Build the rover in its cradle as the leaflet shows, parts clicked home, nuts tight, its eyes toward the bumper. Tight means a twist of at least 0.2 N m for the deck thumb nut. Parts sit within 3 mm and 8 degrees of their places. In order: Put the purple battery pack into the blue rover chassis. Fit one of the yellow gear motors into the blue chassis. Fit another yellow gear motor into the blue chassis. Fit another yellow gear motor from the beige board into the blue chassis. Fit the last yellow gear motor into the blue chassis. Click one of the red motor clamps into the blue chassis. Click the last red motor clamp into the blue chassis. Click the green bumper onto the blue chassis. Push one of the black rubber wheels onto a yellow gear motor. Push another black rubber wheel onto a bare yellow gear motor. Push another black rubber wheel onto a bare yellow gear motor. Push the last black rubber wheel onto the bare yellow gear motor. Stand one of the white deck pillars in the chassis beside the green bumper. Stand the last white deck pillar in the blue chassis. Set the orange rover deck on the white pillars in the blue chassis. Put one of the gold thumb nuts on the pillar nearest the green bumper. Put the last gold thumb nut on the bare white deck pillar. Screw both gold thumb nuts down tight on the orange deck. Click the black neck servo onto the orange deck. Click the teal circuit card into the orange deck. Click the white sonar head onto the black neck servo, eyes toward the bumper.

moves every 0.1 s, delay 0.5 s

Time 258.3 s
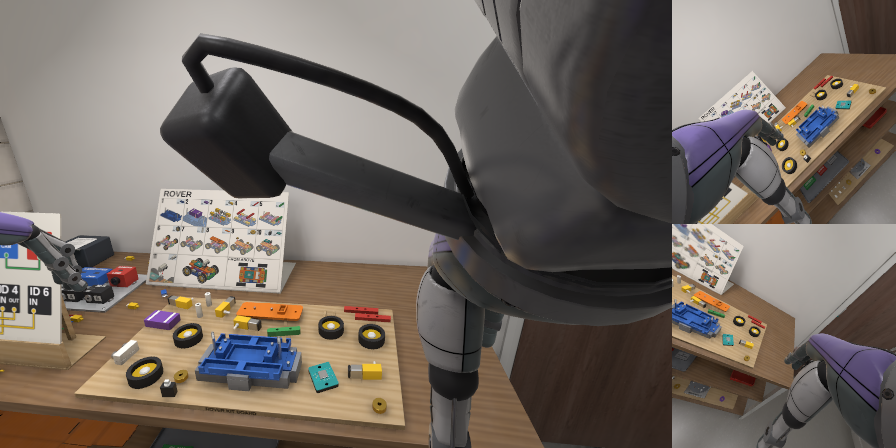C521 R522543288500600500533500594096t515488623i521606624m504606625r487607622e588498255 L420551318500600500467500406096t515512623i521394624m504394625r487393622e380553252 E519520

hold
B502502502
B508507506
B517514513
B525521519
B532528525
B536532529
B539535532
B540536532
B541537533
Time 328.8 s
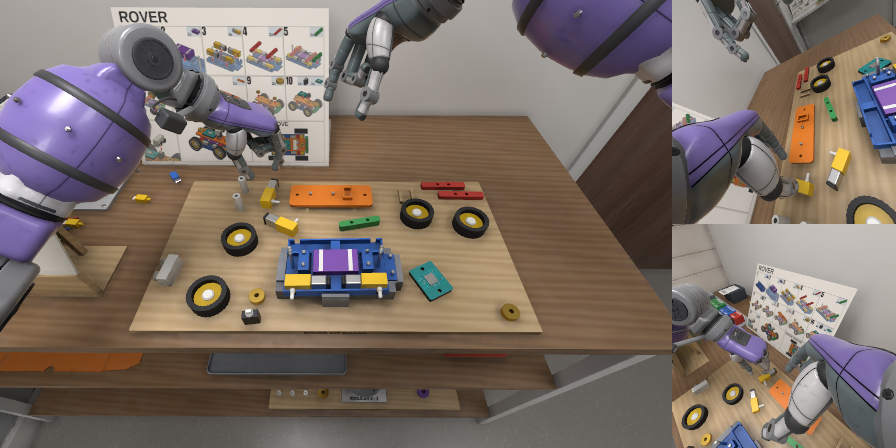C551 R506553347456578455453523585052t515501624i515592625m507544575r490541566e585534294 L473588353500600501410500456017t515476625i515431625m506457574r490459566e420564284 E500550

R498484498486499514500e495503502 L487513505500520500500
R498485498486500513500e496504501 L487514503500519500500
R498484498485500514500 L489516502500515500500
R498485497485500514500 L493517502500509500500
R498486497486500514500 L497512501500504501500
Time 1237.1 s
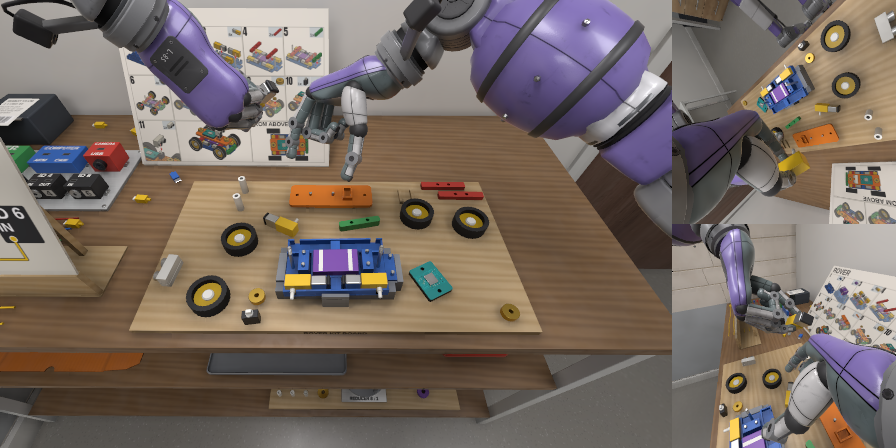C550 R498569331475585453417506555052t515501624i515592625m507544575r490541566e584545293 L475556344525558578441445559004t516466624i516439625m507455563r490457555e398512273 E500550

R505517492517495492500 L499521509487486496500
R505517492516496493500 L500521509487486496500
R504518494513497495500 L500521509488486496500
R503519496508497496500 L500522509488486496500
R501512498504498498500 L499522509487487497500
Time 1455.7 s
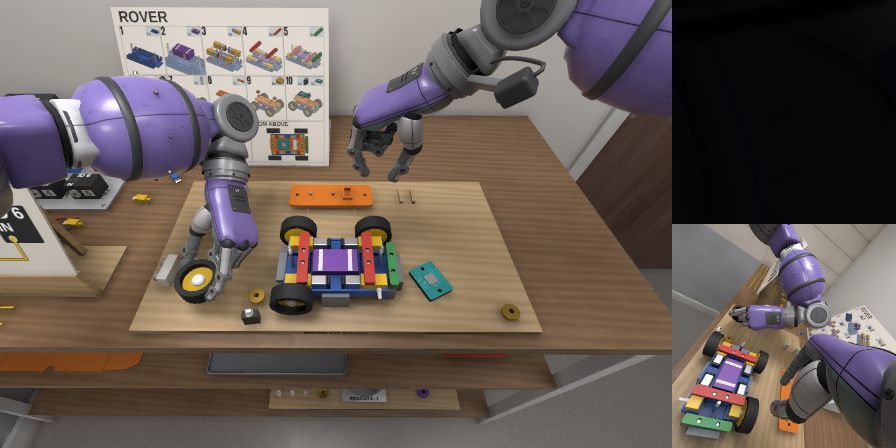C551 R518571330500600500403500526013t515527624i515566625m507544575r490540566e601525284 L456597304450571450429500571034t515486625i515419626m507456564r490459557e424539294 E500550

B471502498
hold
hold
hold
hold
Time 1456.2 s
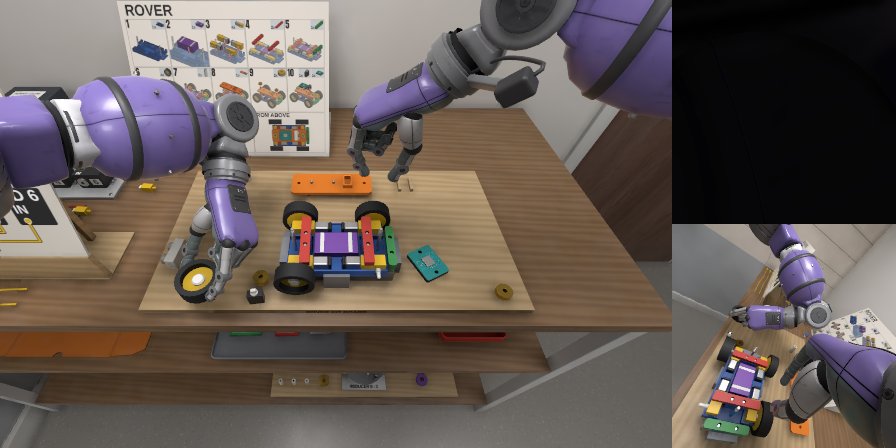C550 R518570330500600500403500525013t515527624i515566625m507544575r490540566e602525284 L456597304450571450429500571034t515486625i515419626m507455563r490457556e424539295 E500550

hold
hold
hold
hold
hold
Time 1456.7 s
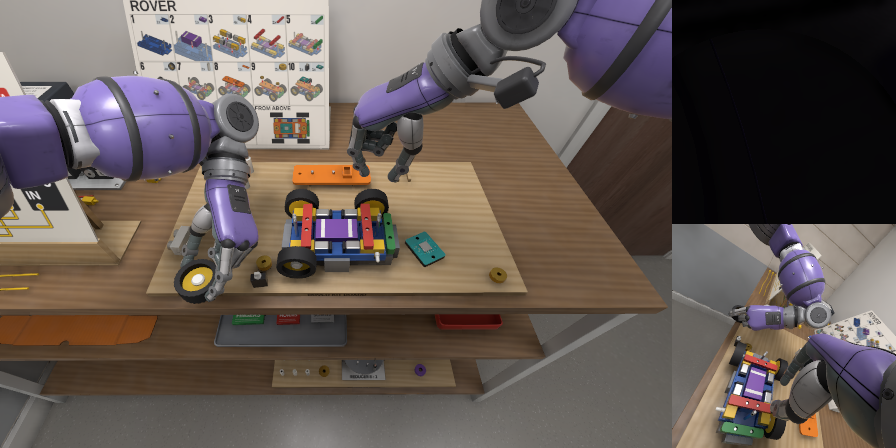C551 R518571330500600500403500526013t515527624i515566625m507544575r490540566e601525283 L456597304450570450429500571034t515486625i515419626m507455563r490457556e424539294 E500550

L504490499503499499500
L510481500507498498500
L517479500513497497500
L522484500516496496500
L524488499518495495500
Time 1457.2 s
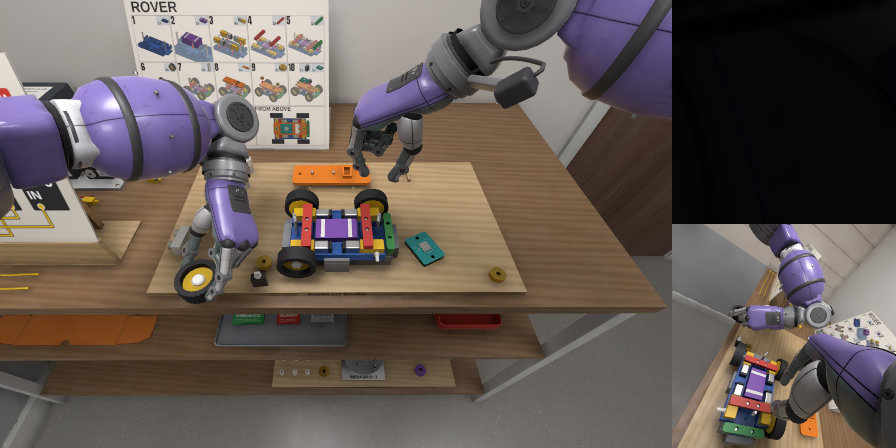C550 R518571330500600500403500526013t515527624i515566625m507544575r490540566e601525284 L456597304450571450429500571034t515486625i515419626m507455563r490457556e424539294 E500550

L525490499519494494500e488483494
L525492499518494494500e488484493
L526494500518495494500e492488495
L527497500518495494500e494491496
L526499499518495495500
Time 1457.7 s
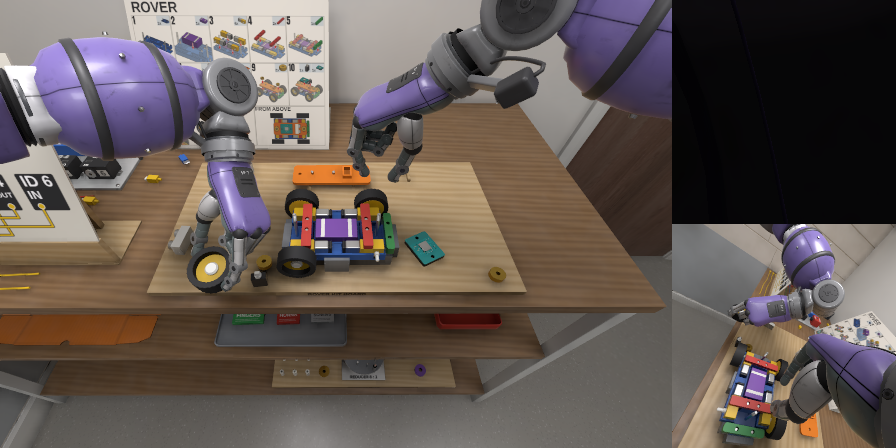C550 R518571330500600500403500526013t515527624i515566625m507544575r490540566e601525284 L465589305456583465425488565034t515486625i515419626m507455563r490457556e418531292 E500550

L527501498519495495500
R498501500 L527501499519495494500
R491506500 L527501499518495494500
R482514500 L527502499519495495500
R479527499 L527502499519495495500e506490502
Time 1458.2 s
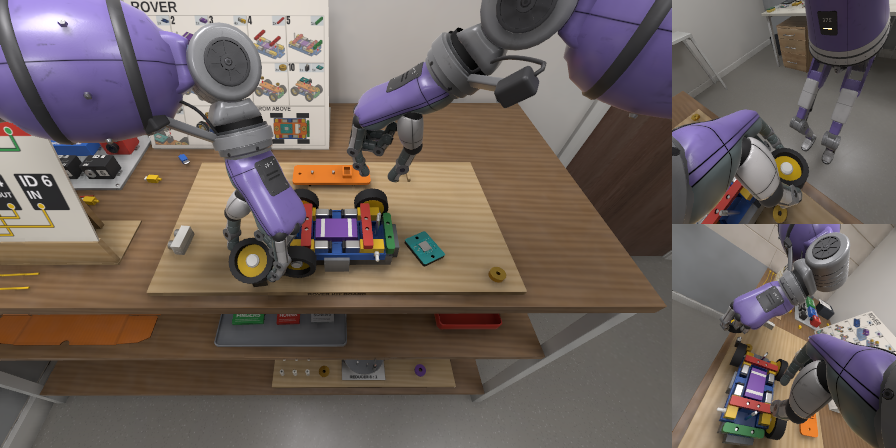C551 R518571330500600500403500526013t515527624i515566625m507544575r490540566e601525283 L479587305467594491418476552034t515486625i515419626m507455563r490457556e414525289 E500550

R479538499 L527502499519495494500e509490504
R482541499e487516509 L527503499518495494500
R485538499e487515508 L527504499518495495500
R490530500e491512505 L527505499519495495500
R497523500 L526509499519495495500
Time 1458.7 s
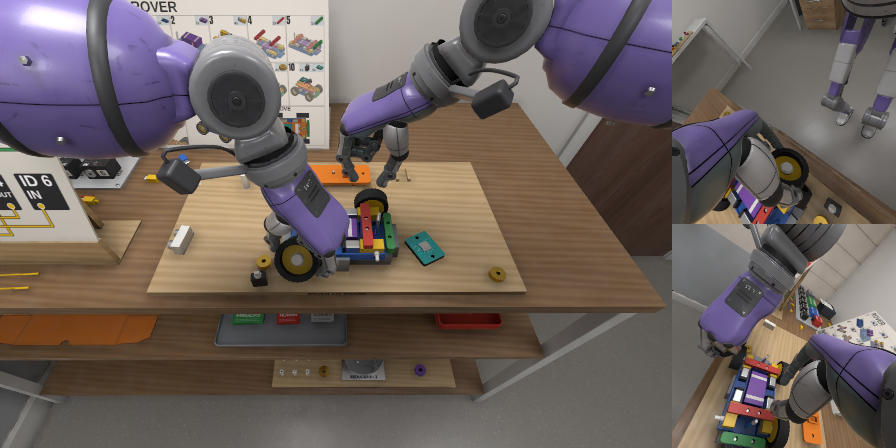C551 R512577330500600500403500525013t515527624i515566625m507544575r490540566e598527287 L494588306474594522411468534034t515486625i515419626m507455563r490457556e416521290 E500550

R500515500 L526511499520495494500
R501511500 L525512499519495495500
R500509500 L524515500518495495500
R500510500 L522518502516496495500
R500512500 L514521504510498497500
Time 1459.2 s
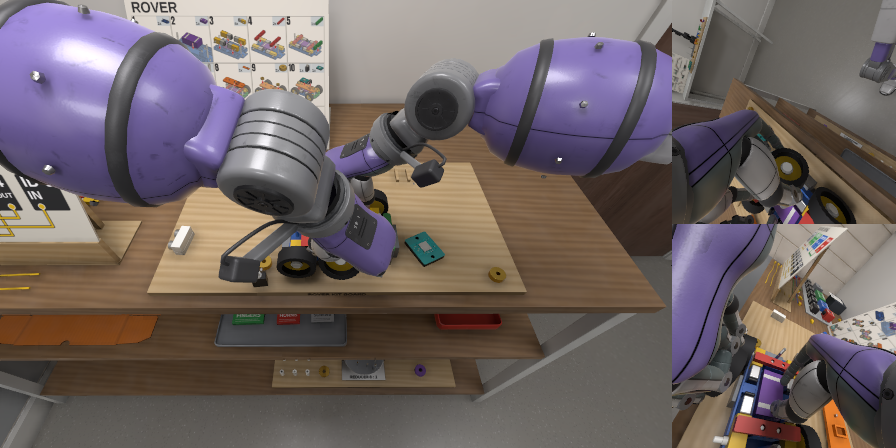C551 R505594330500600500403500526013t515527624i515566625m507544575r490540566e593535290 L508590307479584550406468515034t515486625i515419626m507455563r490457556e425520294 E500550

R501514500 L505521506505499499500
Rt500502500 L500514505
R501514499i499502501
L499502501
Rt500503500
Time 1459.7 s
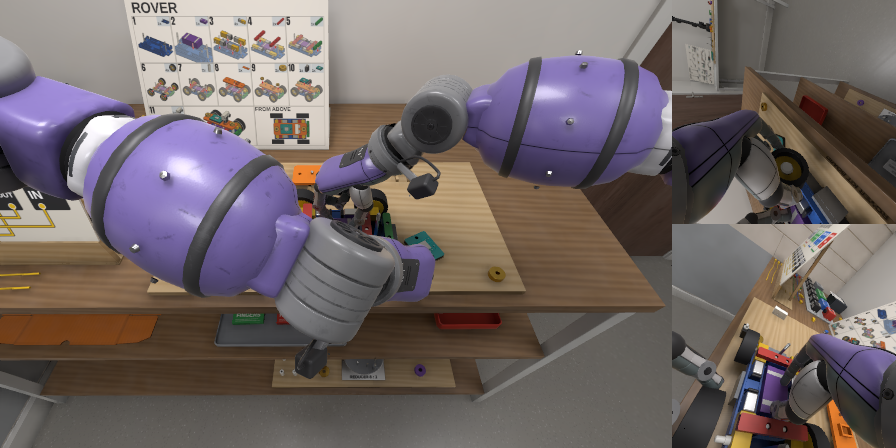C550 R505596330500600501403500526013t515526624i515565625m507544575r490540566e592536290 L519598308481569570403474500034t515486625i515419626m507455563r490457556e438534300 E500550

hold
Rt500504500i499503501 L499500503
L499501505
Rt500505500i499504501 L500501506
L500501506
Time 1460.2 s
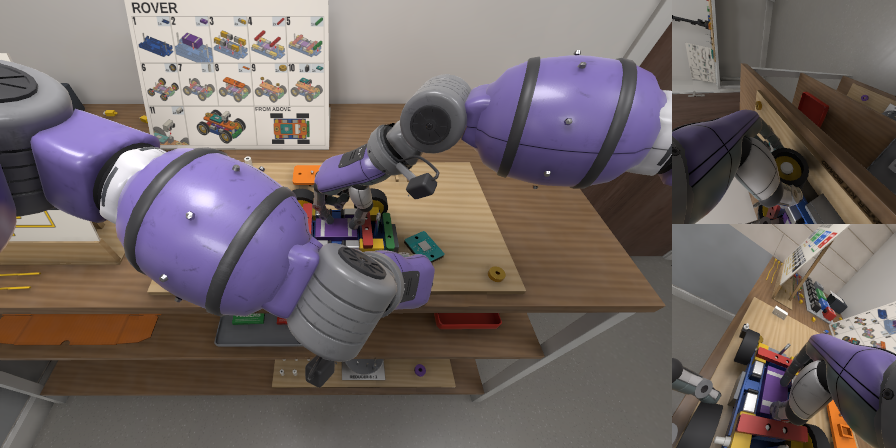C550 R505596330500600501403500526014t515525624i515565625m507544575r490540566e592536291 L519601309481568571403474499034t515486625i515419626m507455563r490457556e439537300 E500550

Rt500505500 L500500506
Rt500505500i499505501 L499500505
L499500504
Rt500505500
L500501502
hold
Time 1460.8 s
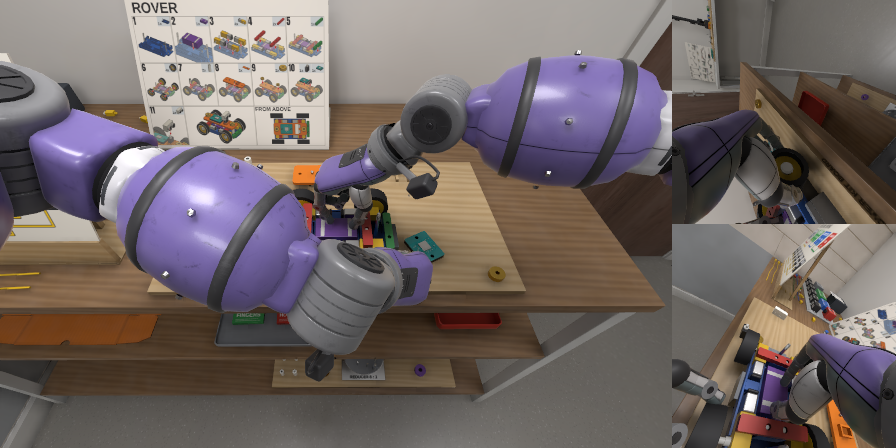C550 R505596330500600501403500526013t515526625i515565625m507544575r490540566e592536291 L519601310481568571403474499034t515486625i515419626m507455563r490457556e438537300 E500550

Rt501505499i500505501
hold
hold
L499501502
Ri499506501
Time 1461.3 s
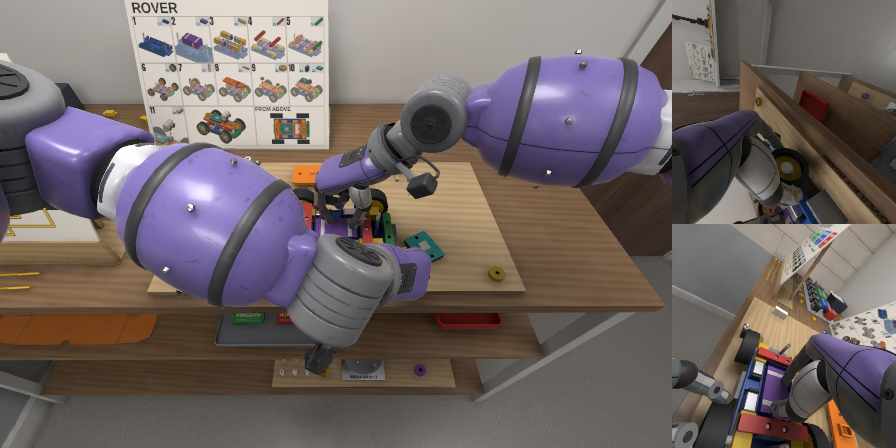C550 R505596330501600501403500526013t515527625i515566625m507544575r490540566e592536291 L519601312481568571403474499034t515486625i515419626m507455563r490457556e438537299 E500550

Rt500506499
R500515500499499500500 Lt501465491
hold
L500501504
Rt500506498 L500500508
L499500511
